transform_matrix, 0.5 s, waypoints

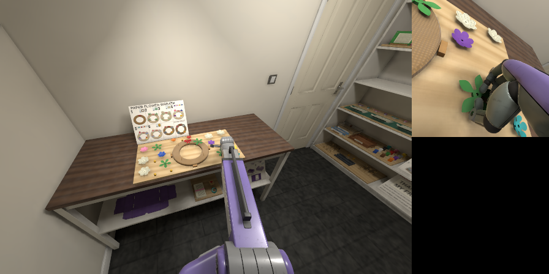R 644 -249 18, 0 0 -100, 85 -52 0, 0, tips 18 33 105, 19 59 105, 6 36 86, -9 32 78, -18 32 70. Base. Camera 35 137 735, 72 -30 -62, -38 -92 0
matrix: 0.519 0.854 -0.003 0.644 0.854 -0.519 0.000 -0.249 -0.002 -0.003 -1.000 0.018; gripper: 0.000; thumb: 0.018 0.033 0.105; index: 0.019 0.059 0.105; middle: 0.006 0.036 0.086; ring: -0.009 0.032 0.078; little: -0.018 0.032 0.070
base: 0.000 0.000 0.000

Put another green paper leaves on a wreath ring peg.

matrix: 0.504 0.864 -0.004 0.644 0.864 -0.504 0.000 -0.245 -0.002 -0.004 -1.000 0.043; thumb: 0.018 0.039 0.104; ring: -0.009 0.031 0.078; little: -0.018 0.032 0.071
